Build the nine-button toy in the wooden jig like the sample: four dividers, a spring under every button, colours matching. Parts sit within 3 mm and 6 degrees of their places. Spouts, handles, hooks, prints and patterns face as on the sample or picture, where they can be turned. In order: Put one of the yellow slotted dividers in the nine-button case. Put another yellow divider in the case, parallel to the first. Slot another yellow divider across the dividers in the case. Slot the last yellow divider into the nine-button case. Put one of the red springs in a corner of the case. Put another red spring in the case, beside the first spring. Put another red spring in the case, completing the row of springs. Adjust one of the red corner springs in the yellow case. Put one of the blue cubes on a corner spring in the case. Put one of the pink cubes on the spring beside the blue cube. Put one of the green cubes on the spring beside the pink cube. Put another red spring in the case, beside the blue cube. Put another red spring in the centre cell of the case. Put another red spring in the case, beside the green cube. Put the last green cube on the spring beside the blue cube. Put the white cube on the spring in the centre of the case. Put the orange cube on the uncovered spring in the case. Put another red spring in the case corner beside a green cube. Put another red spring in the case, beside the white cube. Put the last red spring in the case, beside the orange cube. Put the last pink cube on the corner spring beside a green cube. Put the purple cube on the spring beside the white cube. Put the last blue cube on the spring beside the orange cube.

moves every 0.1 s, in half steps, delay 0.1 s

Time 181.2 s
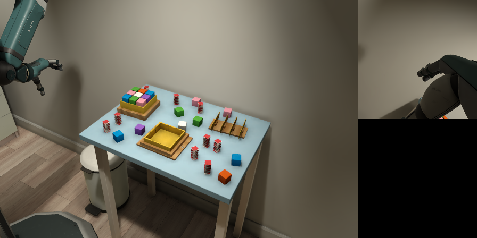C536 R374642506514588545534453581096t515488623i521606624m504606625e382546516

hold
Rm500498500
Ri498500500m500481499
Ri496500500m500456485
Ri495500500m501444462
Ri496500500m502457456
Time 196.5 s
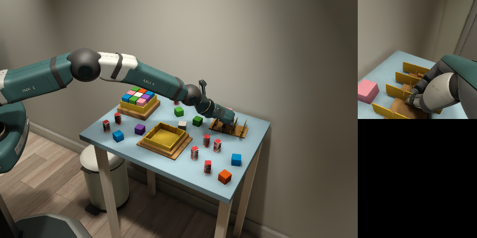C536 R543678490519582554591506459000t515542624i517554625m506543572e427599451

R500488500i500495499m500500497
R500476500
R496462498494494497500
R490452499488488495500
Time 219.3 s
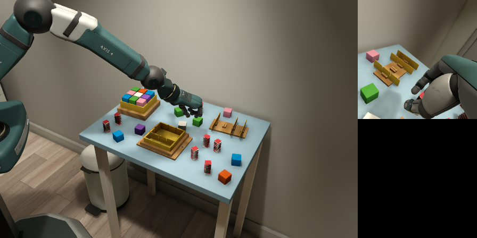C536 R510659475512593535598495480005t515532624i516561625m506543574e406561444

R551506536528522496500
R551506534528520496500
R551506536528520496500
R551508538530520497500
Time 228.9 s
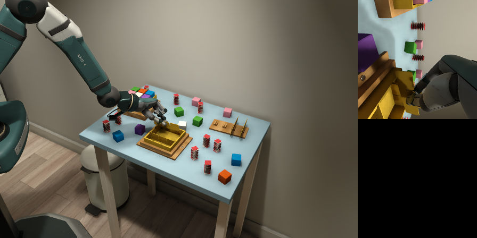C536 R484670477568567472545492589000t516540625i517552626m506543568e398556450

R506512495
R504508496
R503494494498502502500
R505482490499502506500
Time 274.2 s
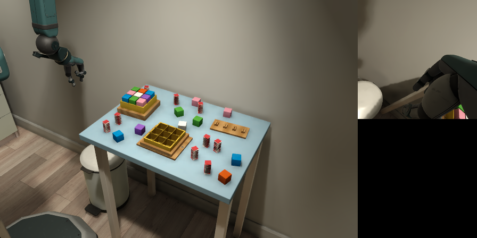C536 R392656529500600500548500588018t515524624i515569626m506544574e383516507

B487501437
B487501433
B486501429
B485501424
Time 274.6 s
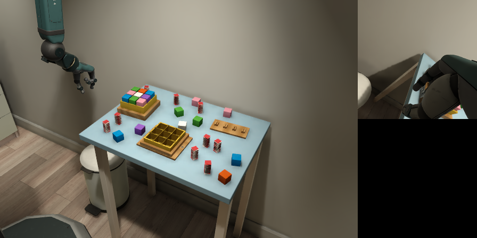C536 R406656513500600500563500577018t515524624i515569626m506544574e392516494

B484501420
R500498498 B484501417
B484501416
B483501415
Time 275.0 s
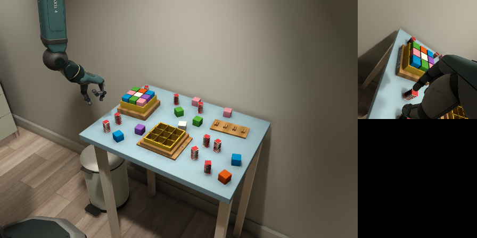C536 R419656491500600500580500560018t515524624i515569626m506544574e401516475

B483502413
B483502413
B483502414
B483501417
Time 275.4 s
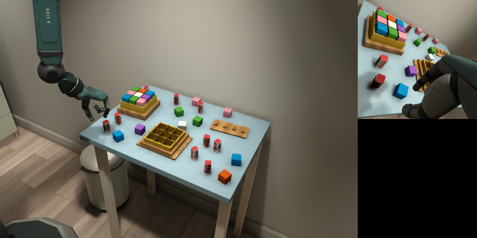C536 R426656464500600500592500538018t515524624i515569626m506544574e405515454

R500500500 B484501419
B485501421
B485501423
B486501428
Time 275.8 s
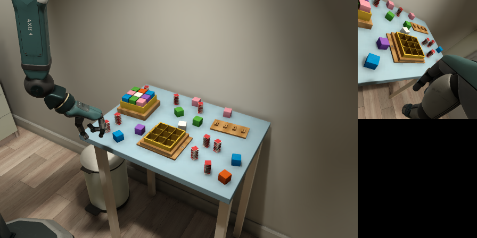C536 R427656438500600500599500515018t515524624i515569626m506544574e404515433

B487501434
B488501439
B489501443
R500500500 B490501450
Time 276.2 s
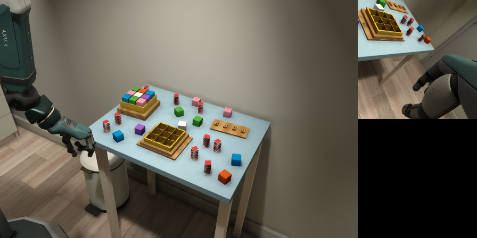C536 R423656417500600500600500496018t515524624i515569626m506544574e399515416

B491501457
B493501464
B495501471
R500500500 B496501478
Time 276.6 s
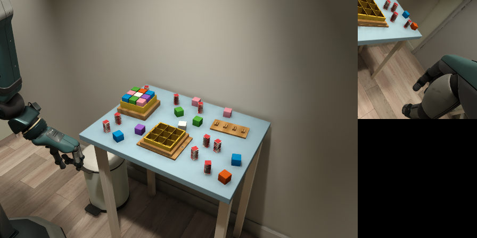C536 R418656404500600500599500484018t515524624i515569626m506544574e394516405

B497501486
R500500503 B499501493
B503501499
B511501502
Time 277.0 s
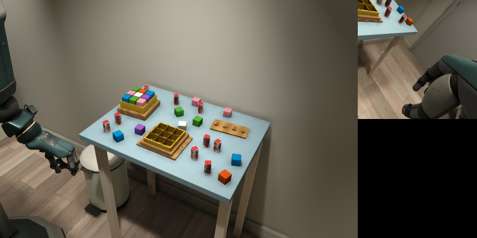C536 R417656401500600500598500480018t515524624i515569626m506544574e392516402

B522501503
B532501503
B540500502
B548500504
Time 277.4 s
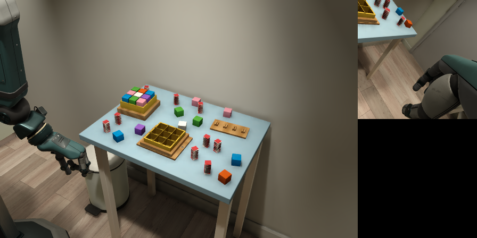C536 R426656399500600500598500482018t515524624i515569626m506544574e399516400

B555500507
B561501510
B565501510
B569501510
